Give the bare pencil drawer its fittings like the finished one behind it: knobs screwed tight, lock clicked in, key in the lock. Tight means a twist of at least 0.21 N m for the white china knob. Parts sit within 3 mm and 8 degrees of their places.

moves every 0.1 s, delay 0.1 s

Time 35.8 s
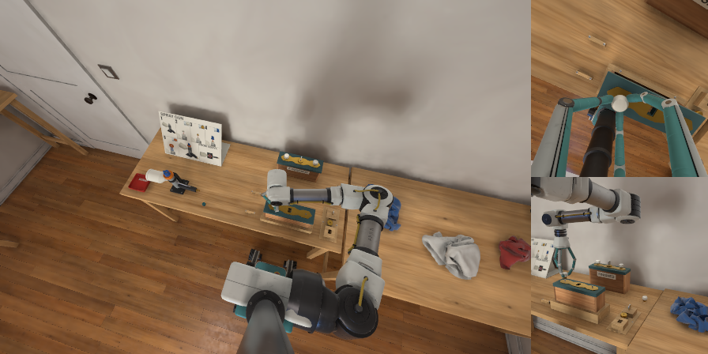C563 R515763344500600500594500466027t500481698i518511699m484510699e601678315

hold
R498500499t500517495m527486489
R498500499500499499500
R498501499
R498503499
R498505499
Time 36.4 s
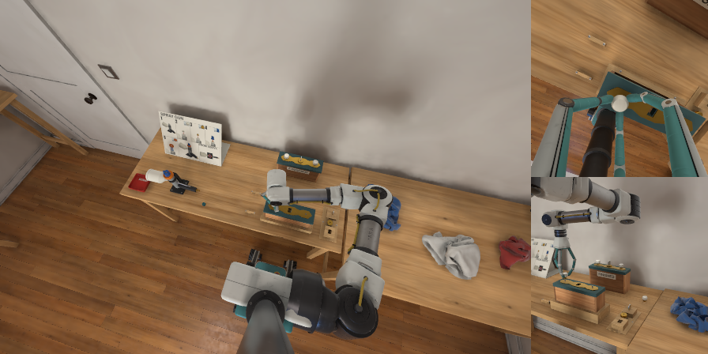C563 R515764344500600500594500466027t500481698i518511699m484510699e600678315

R498507499
R499507499
R499499499
hold
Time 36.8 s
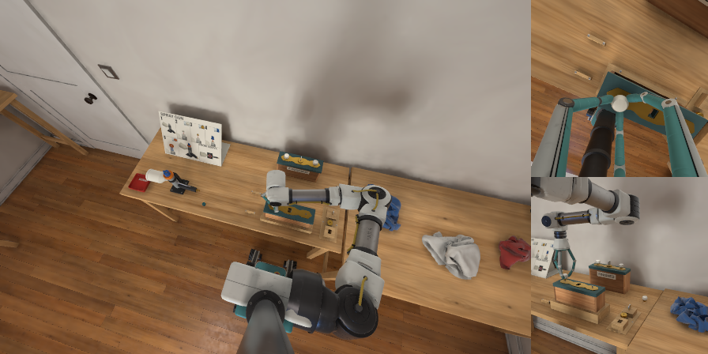C563 R515765344500600500594500467027t500481698i518511699m484510699e600679315

hold
Rm528487489
hold
hold
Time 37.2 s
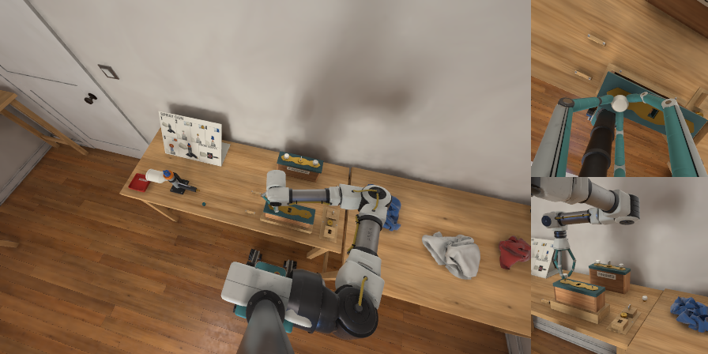C563 R515765344500600500594500467027t500481698i518511699m484510699e600679315

hold
R499500500
R499501500
R499502500
R499502499
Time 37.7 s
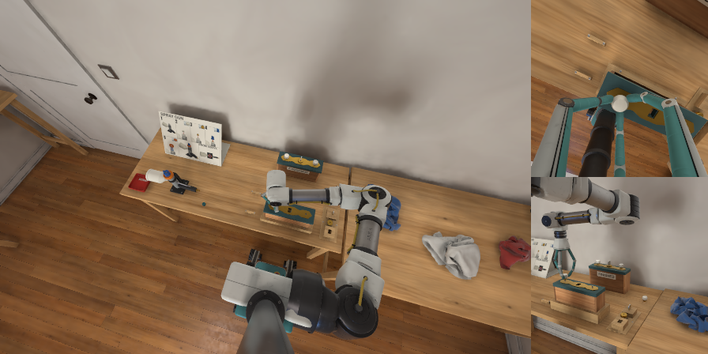C563 R515765344500600500594500467027t500481698i518511699m484510699e600679315

R499503499
R499503500
R499503500
R499502500
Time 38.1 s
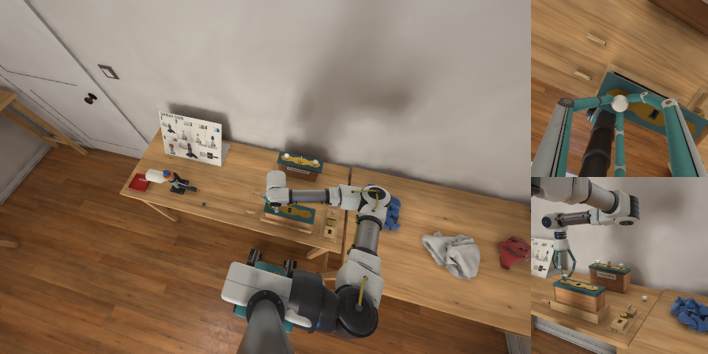C563 R515767344500600500594500467027t500481698i518511699m484510699e600680315

R499502500
hold
R499502500
hold
R499501500
R500500499
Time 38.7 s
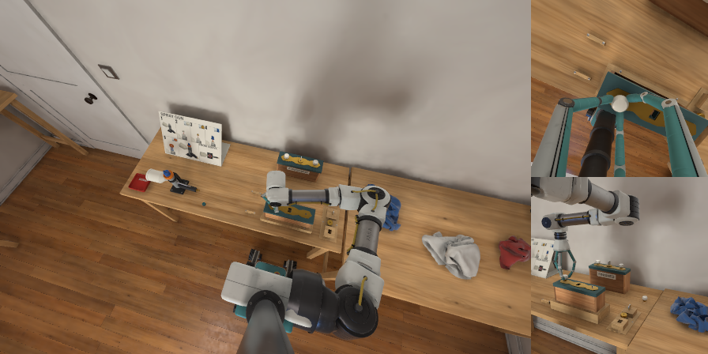C563 R515767344500600500594500467027t500481698i518511699m484510699e600680315

hold
R499499500
R498498500
R498499499
R498498500
R499498501
hold
R499499501
R499501501
R499502501
R499503500
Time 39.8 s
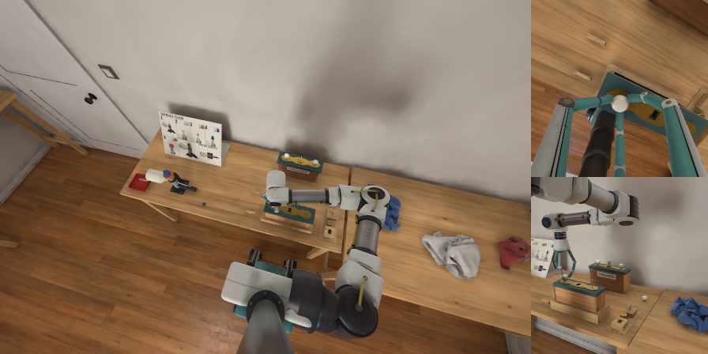C563 R515767344500600500594500467027t500481698i518511699m484511699e600680315

R499504500
Rt500516496m528487488
R499504499
R499503499
R499502499
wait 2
R500501499
R500500500
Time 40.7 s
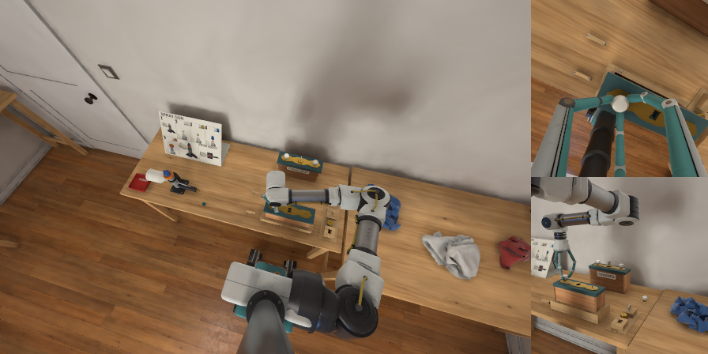C563 R514767344500600500594500467027t500481699i518511699m484511699e599680315

R501500500
hold
R501499498
hold
R500500500
hold
R500501500
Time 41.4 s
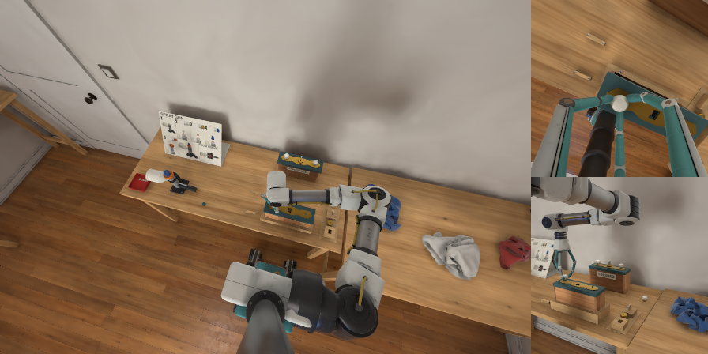C563 R515767344500600500594500467027t500481699i518511699m484510699e600680315

R500502500
R499503500
R500503500
R501503499
hold
R501502499
hold
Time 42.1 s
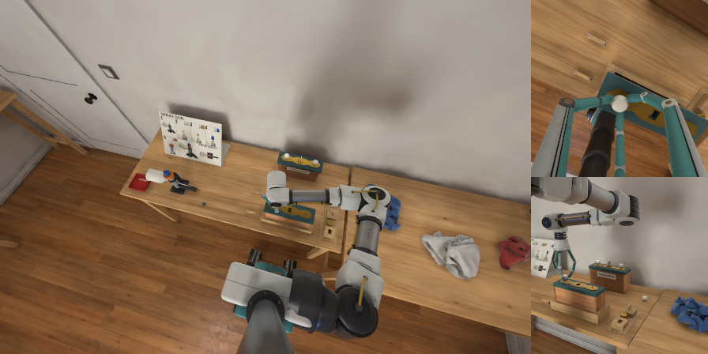C563 R515767344500600500594500467027t500481699i518511699m484510699e600680315

R500502498
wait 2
R501501498t500517494i472488489
R501500497
R500500497
R500499496
R499499498
hold
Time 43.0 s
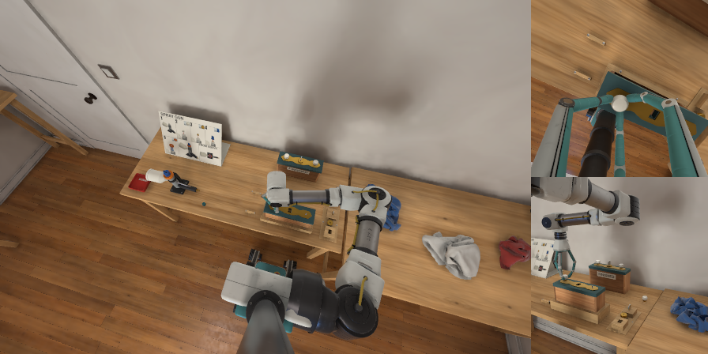C563 R515767343500600500594500467027t500481699i518511699m484510699e601680314

R499501499
R500502499
R500503499
R499503499
R499503498
R499501498
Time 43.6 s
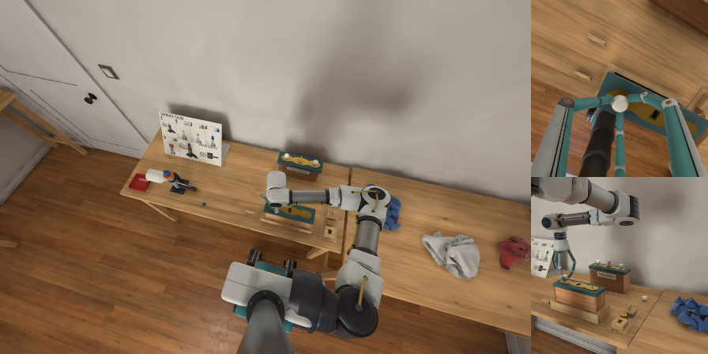C563 R515767344500600500594500467027t500481698i518511699m484511699e600680315

R499500499
R499501500
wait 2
R499502499
hold
R497500500
R497500501
R498500501
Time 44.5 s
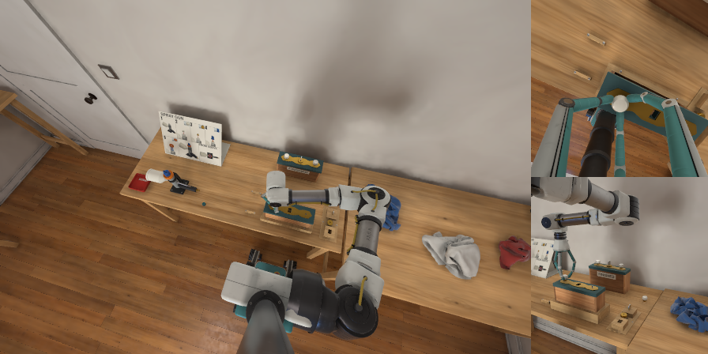C563 R515767344500600500594500467027t500481698i518511699m484511699e600680315

R498499501
R498499502
R498498502
R499497503t500515496
R499498500
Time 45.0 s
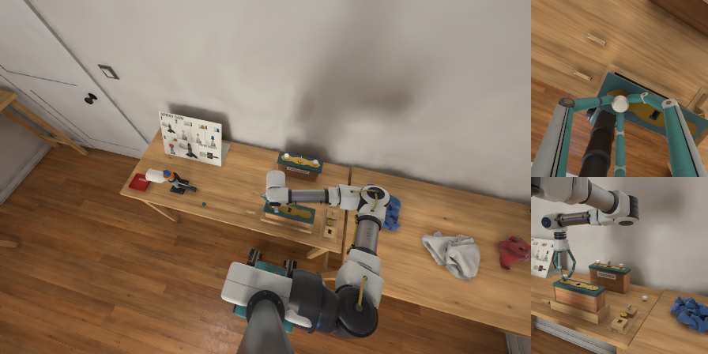C563 R514767344501600500594499467027t500482698i518512699m484511699e599680315

R499500499
R499501499
R499502499
R499503500
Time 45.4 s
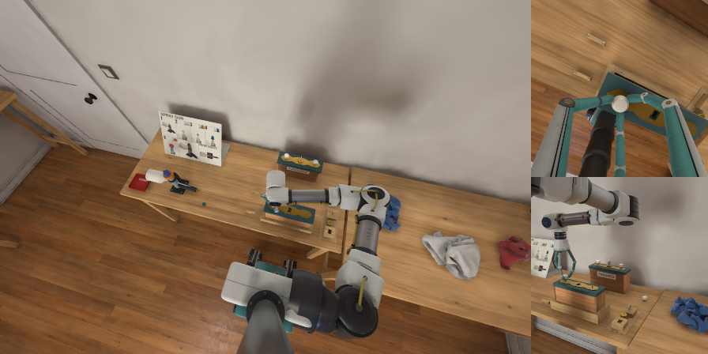C563 R514767344500600500594500467027t500482699i518512699m483511699e599680315

hold
R499503501
R499503500
R499502500
hold
R499502499
R499501499
hold
R500501500
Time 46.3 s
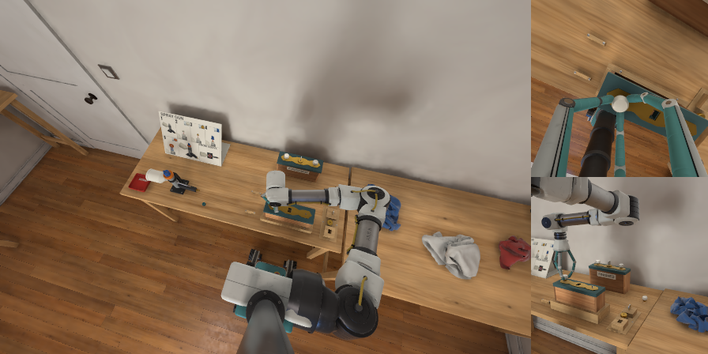C563 R514767344500600500594500467027t500482698i518512699m484511699e599680315

R501500501
hold
R502499501
R502498500
R500499499t500516495i472487489m529488489
R500501499
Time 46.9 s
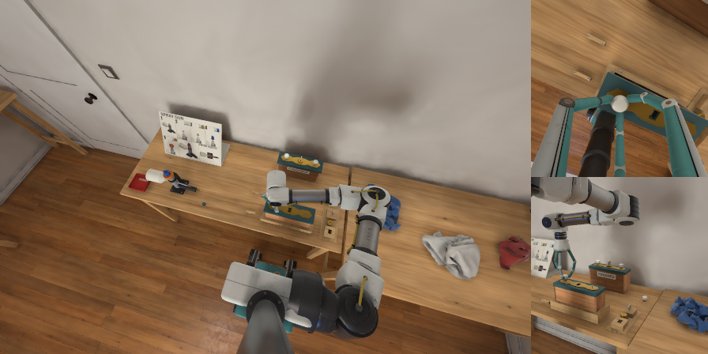C563 R515767344500600500594500467027t500481699i517511699m483511699e600680315

hold
R500502499
R500503499
R501503500
R502502500
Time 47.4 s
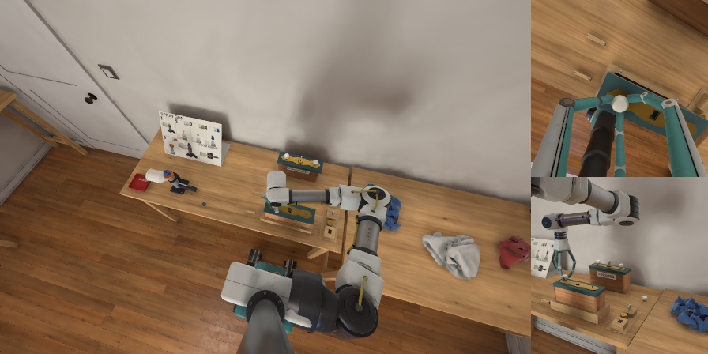C563 R515767344500600500594500467027t500481699i518511699m483511699e600680315

R503501500
R502500499
R500501498
hold
R500502498
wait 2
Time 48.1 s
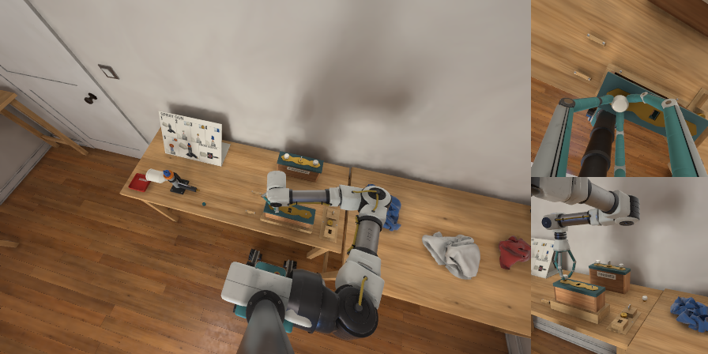C563 R515767344500600500594500467027t500481699i518511699m484511699e601680315

R501501497
hold
R500501498
hold
R499502498
R500503498
R500502498
R500501496
R501501496
R501500495
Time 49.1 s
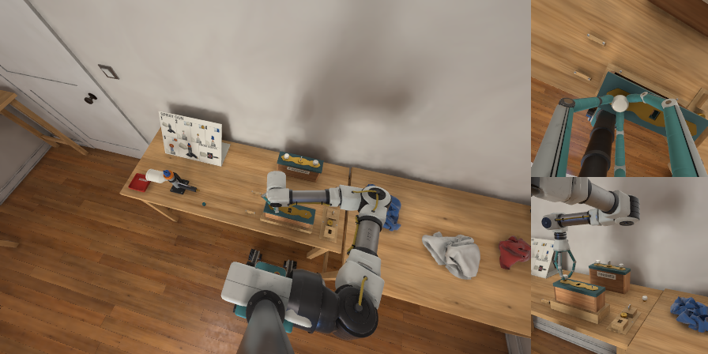C563 R515767344500600500594500467027t500481699i518511699m484511699e600680315

R500499496
R499500498
R499501499
R499502499
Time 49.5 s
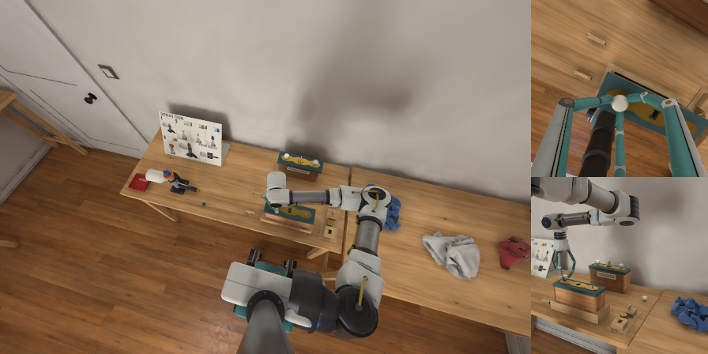C563 R515767343500600500594500467027t500481699i518511699m484510699e601680314

hold
R499503498
R499502497
R499501497
R498500497
R498500496
R497499497
R498499498
R498500499
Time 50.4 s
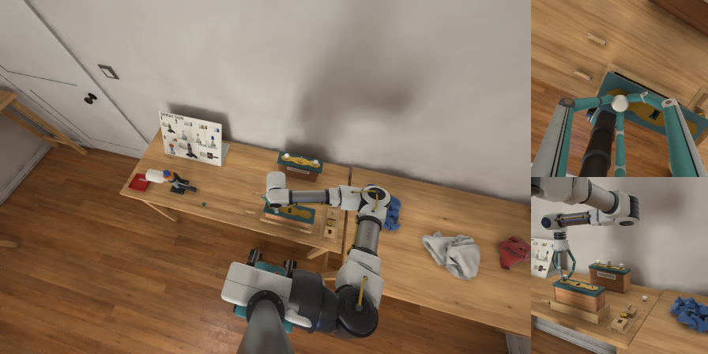C563 R515767343500600500594500466027t500481699i518511699m484511699e600680314

R498501499
R498502498
R498502498
Ri471488488m527487489
R497502498
R496500498
R496500499
hold
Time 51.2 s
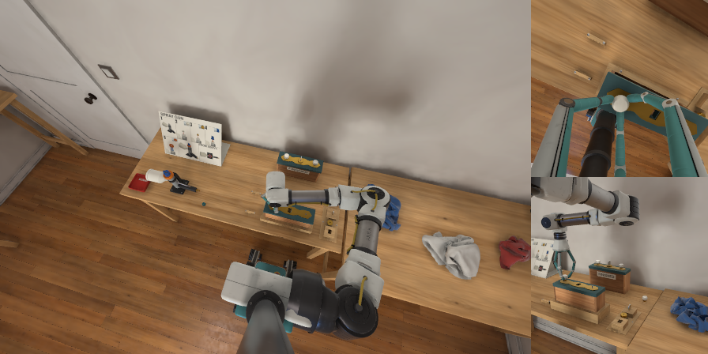C563 R514767344501600500594500466027t500482698i518512699m484511699e599680315

R496499500
R497499499
R498500499
R498501499
hold
R498502499
R498502500
R497501501
R497500502
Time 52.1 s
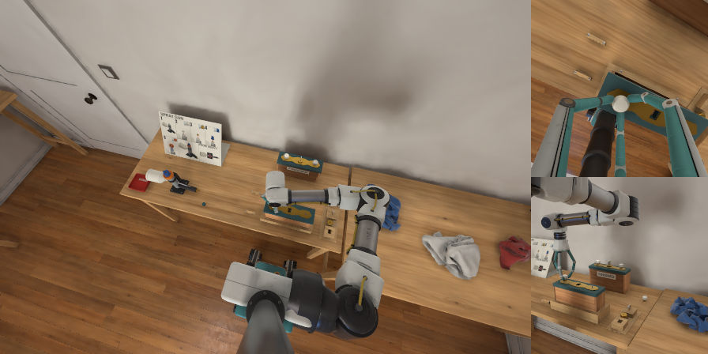C563 R514767344501600500594500467027t500482698i518512699m484512699e599680315

hold
R498499503
R499498501
R499499500
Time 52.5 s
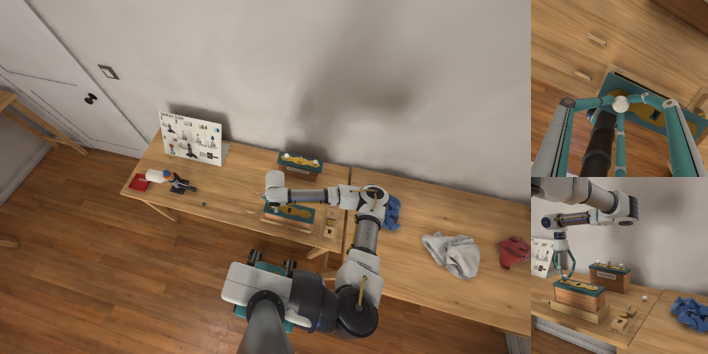C563 R514767344501600500594499467027t500483698i518513699m483512699e598680316

R499500500
R499501500
hold
R499502500
R499502501
R500501502
R501500503
R500499501
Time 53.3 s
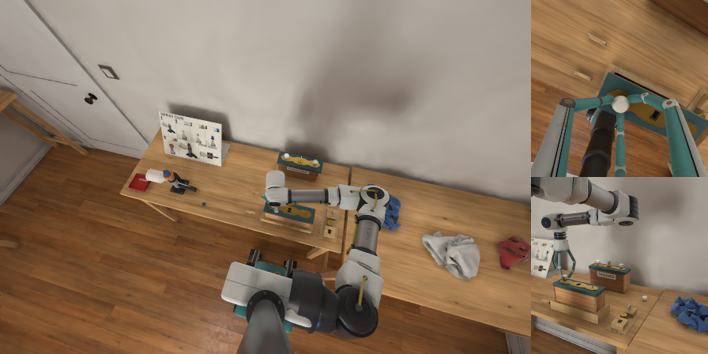C563 R514767345500600500594500467027t500483698i517513699m483512699e599680316

R499500499
R499501498
R499502499
hold
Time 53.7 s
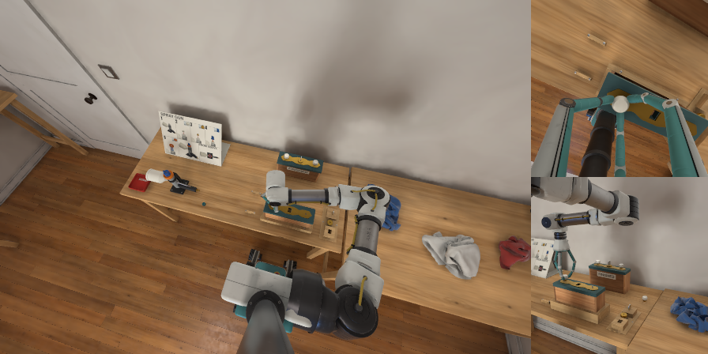C563 R514767344500600500594500467027t500483698i517512699m483512699e599680315

R500502500
R501501501
R503500501
R503500502
R503499502
R501499500
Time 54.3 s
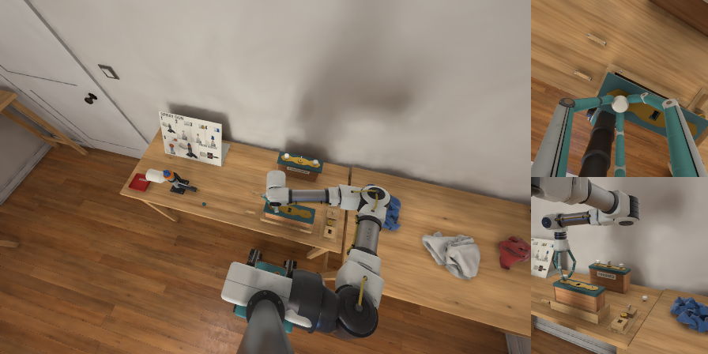C563 R515767345500600500594500467027t500482698i517512698m483511699e600680315

R500500499i472487489m529488489
hold
R500501499
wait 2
R500501499500506499500
R500501500500515499500
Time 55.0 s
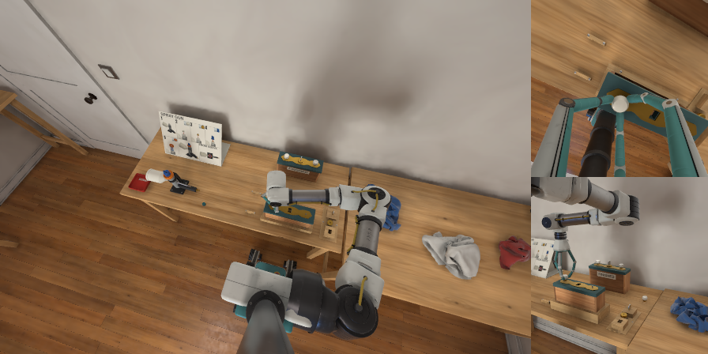C563 R515767344500600500594500467027t500482698i517512698m483511699e600680315

R500501500500535500500
R500501500500555500500
R501501500501570500500
R501501500500578499500
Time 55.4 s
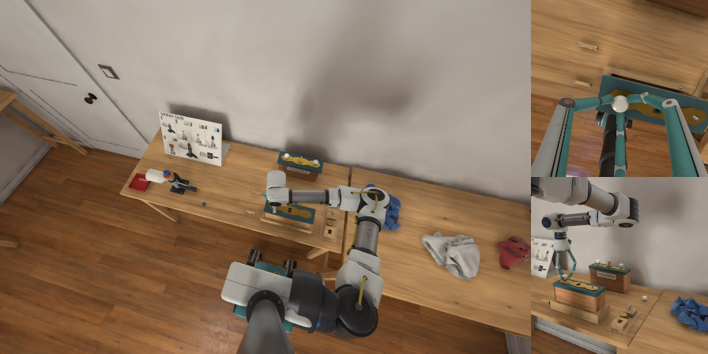C563 R515767344500600500581500441027t500482698i517512698m483511699e600682314

R501501500500581499500
R501501500500582500500
R502501499500583500500
R502501499500583500500
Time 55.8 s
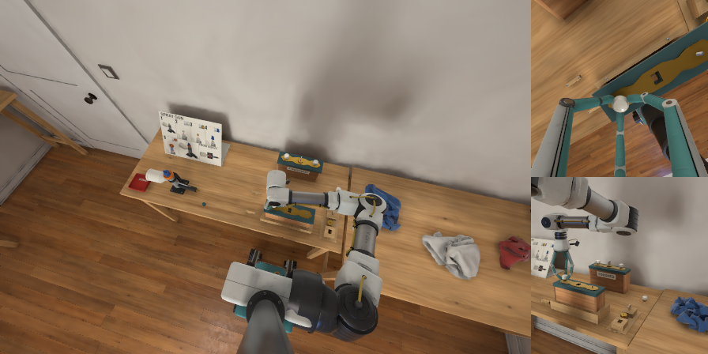C563 R515767345500600500521500402027t500482698i518512698m483512699e600690311

R501501499500583499500
R501501499500583499500
R501501498500583499500
R501501498500583500500
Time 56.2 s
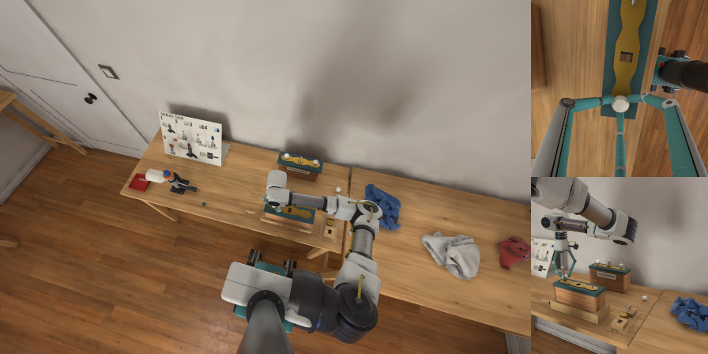C563 R515767345500600500430500429027t500482698i518512698m484512699e599699307

R500501498500582500500e495519490
R500501498500582500500e497512493
R499501498500582499500e499505497
R499501498500583499500e500502499
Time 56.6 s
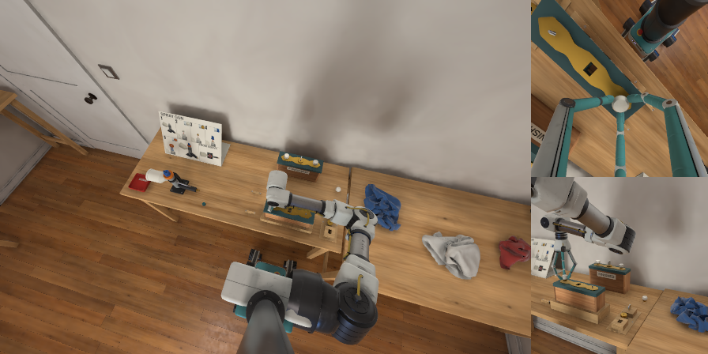C563 R515767344500600500400500498027t500482698i518512699m484512699e597705304

R499501498500583500500e499504498
R498501498500583500500e501500499
R498501499500582500500e499503498
R498501499500582500500e500500499
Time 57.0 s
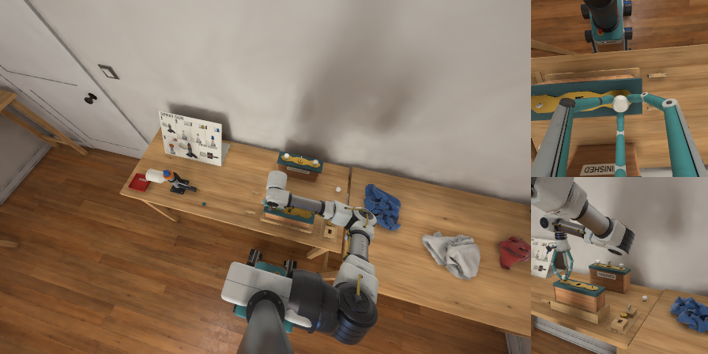C563 R515767344500600500435500576027t500482698i518512699m484512699e596706304

R498501499500582500500e501498501
R498501500500583500500e500501499
R498501500500583500500e501499501
R498501500500583500500i471489489m528486489e498506497
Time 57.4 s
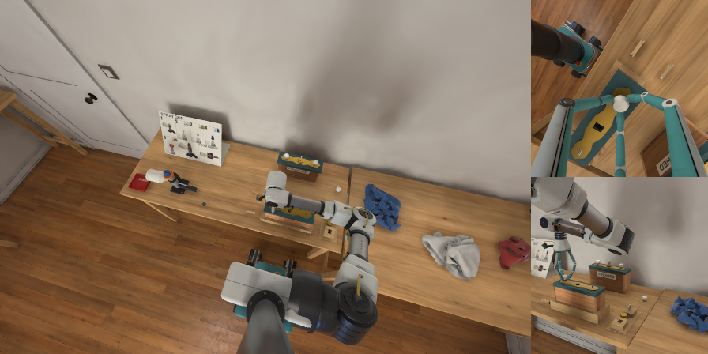C563 R515767344500600500517500599027t500482698i518511699m484512699e596706304

R499500501501582500500
R499501501501578500500
R499500501501558500500
R500501500500535500500
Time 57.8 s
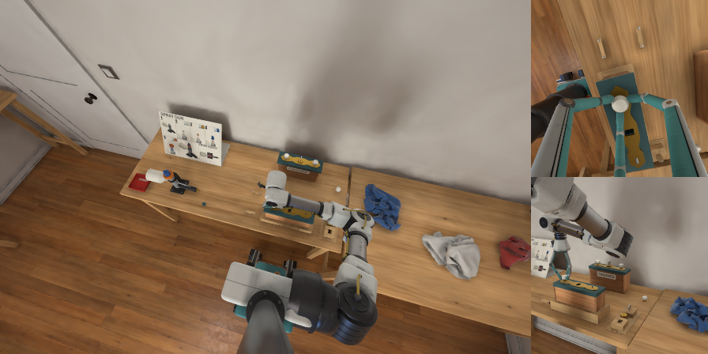C563 R515767344500600500591500540027t500482698i517512699m483511699e594710302

hold
hold
R500500500
hold
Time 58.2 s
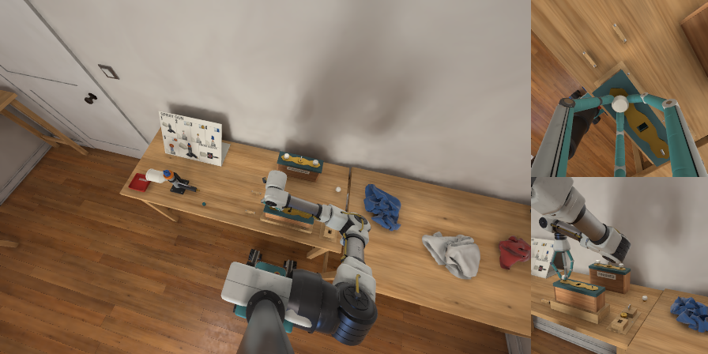C563 R515767344500600500599500512027t500482698i517512698m483511699e593713300

R499499500500500500500
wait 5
Ri471487489m529488489
hold
Rt500515495i473488490m527488490
R499500500500499500500t500507498i487494496m513494496
R500500500500497499500t500499500i500500501m500500501
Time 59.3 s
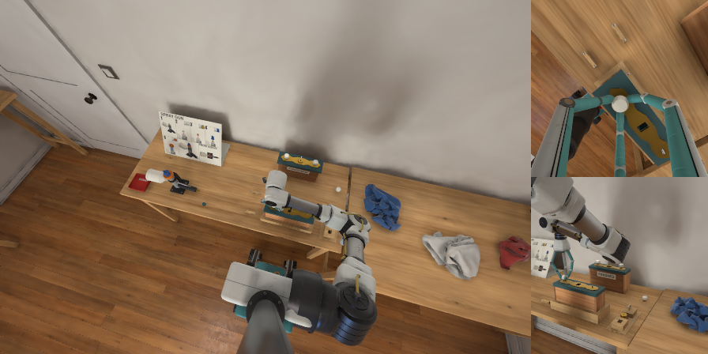C563 R515767344500600500599500511027t500482698i517512699m483511699e592713300

R500501500500482499500i501501500m499500500
R500501500500459499500t500499500i501501500m499501500
R500501499500438500500t500499500i502501500m499502500
R500499499500426500500t500498500i503501500m498502500e515470514
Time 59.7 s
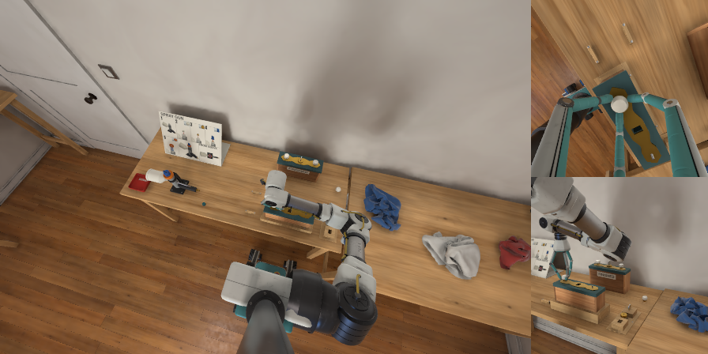C563 R515767344501600500594500535032t500479699i519513699m481512700e593712301

R500499499500421500500t500498500i502501500
R500499499500419500500
R499499499500419500500i499500500e511468514
R500499499499419500500
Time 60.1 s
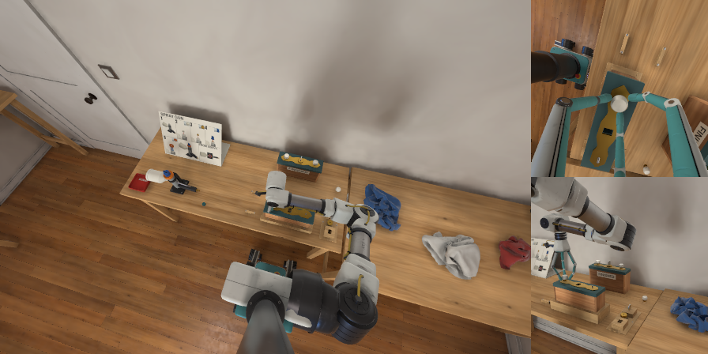C563 R515768344501600500546499589037t500477699i521514699m479513700e597703305

R500499499499419500500t500498500i501500500m499500500
R500499499499419500500
R500499499500418500500m499500500
R500499500500418500500t500499501i501499501e505472510
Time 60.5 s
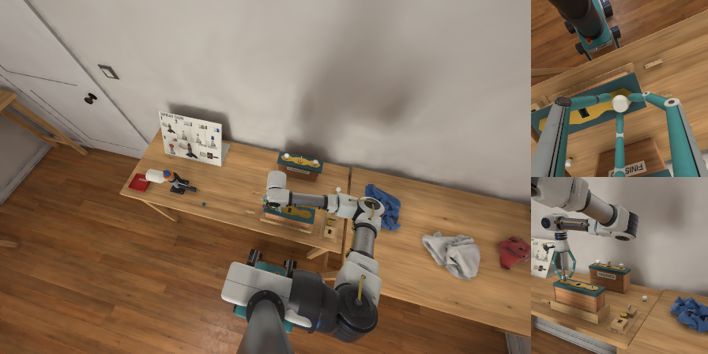C563 R515768344500600500452500588039t500475699i521514699m478514700e599694309

R500499500500418500500
R499499501500419499500
R499499500500419499500
R498499500500418499500
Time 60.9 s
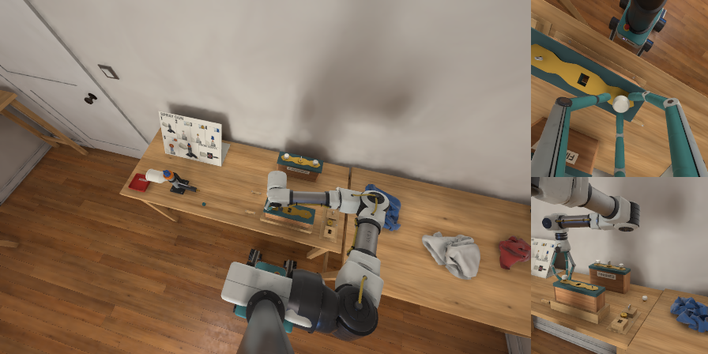C563 R515768344500600500402500518039t500474700i522513700m478514700e600685312

R498499500499418500500
R498499500499418500500e500474508
R498499500499419500500
R498499500500419500500
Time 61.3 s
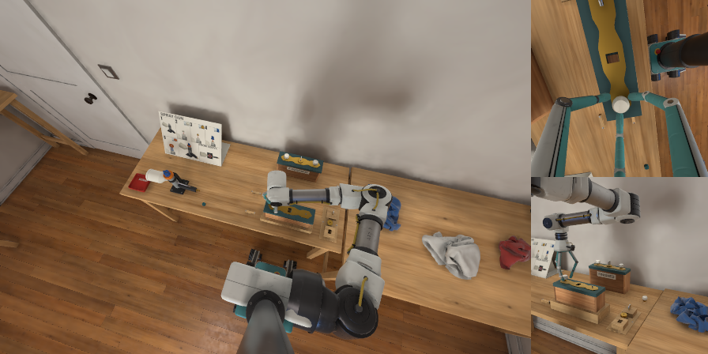C563 R515767344500600500423500436039t500474700i522513700m478514700e600678315

R498499500500418500500
R498499500500418500500
R498499499500418499500
R498499499500418499500e496477506
